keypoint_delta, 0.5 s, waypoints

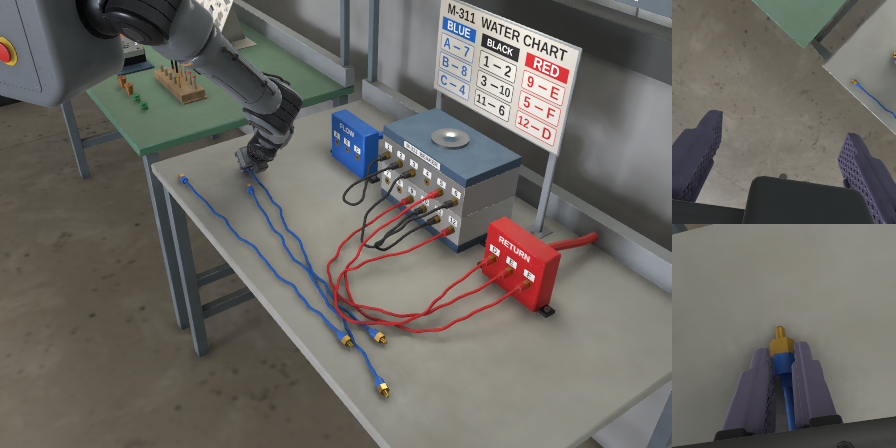R -257 972 1593, -37 71 61, 86 0 52, 18. L -655 331 1771, 0 100 0, 90 0 -44, 94. Base. Camera 1771, -1 59 80, 100 1 0

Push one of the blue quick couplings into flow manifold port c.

R527427480551501530524500503 B500500500
